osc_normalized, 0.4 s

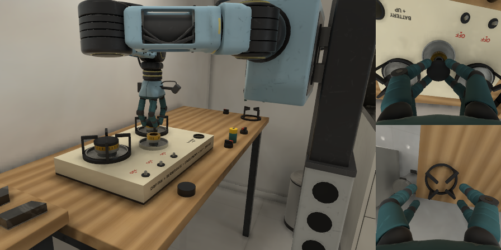R 271 -659 115, 0 0 -100, 97 25 0, 78, tips 19 -47 131, 19 47 131, -19 47 131, -19 -47 131. L 402 105 135, 0 0 -100, -17 99 0, 23, tips 19 19 130, 19 -20 130, -19 -20 130, -19 20 130. Base. Camera -76 765 361, 45 -85 -28, -88 -48 3

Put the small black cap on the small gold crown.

[0.000, 0.000, 0.000, 0.000, 0.000, 0.000, -0.41, 0.000, 0.000, 0.000, 0.000, 0.000, 0.000, 0.000, 0.000, 0.000, 0.000, 0.000, 0.000, -0.031, 0.003, -0.148, 0.000, 0.000, 0.000, 0.86, 0.000, 0.000, 0.000, 0.000, 0.000, 0.000, 0.000, 0.000, 0.000, 0.000, 0.000, 0.000, 0.000, 0.000, 0.000]
